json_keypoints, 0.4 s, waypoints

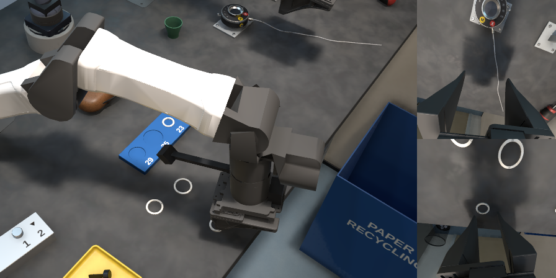R 523 -175 28, 12 4 -99, -29 96 0, 38. L 399 296 109, -5 -1 -100, -4 100 0, 75. Camera 665 -558 747, -27 55 -79, 85 52 8
{"right": {"points": [508.2, -180.4, 147.4, 531.4, -203.3, 28.3, 514.8, -147.5, 28.5]}, "left": {"points": [404.6, 297.2, 228.7, 396.6, 343.8, 108.6, 400.8, 248.9, 109.0]}}

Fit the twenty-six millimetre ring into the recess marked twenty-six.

{"right": {"points": [507.9, -186.1, 131.9, 528.5, -209.8, 12.5, 512.4, -153.9, 12.8]}}
